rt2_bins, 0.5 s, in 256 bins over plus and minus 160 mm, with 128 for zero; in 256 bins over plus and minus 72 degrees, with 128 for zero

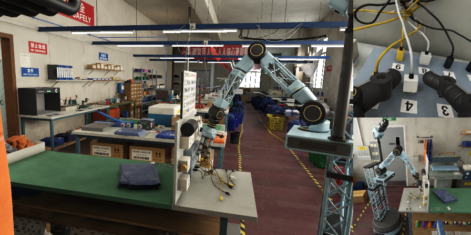R 700 127 217, 27 10 -96, -42 91 -2, 30, tips 0 -28 176, 30 116 164, 0 25 178, -30 116 164. Base. Camera 7 1655 702, 50 -85 -15, -86 -51 3

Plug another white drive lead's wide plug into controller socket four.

0 124 126 124 130 127 125 205 128 129 128 128 131 125 128 127 128 128 131 125 128 128 128
